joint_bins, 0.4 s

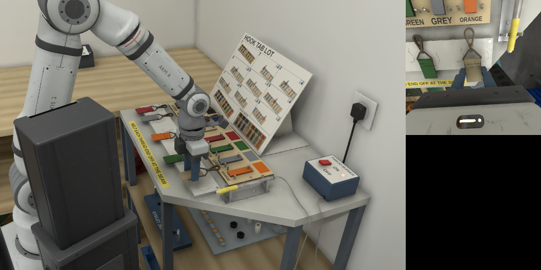R joints 105 12 128 0 40 3, -37 -371 855, 0 0 -100, -95 30 0, 38. Torso joints 386. Base. Camera -694 226 1533, 61 -59 -53, -68 -73 3

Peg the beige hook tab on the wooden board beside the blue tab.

98 144 96 128 144 160 67 128 128 128 128
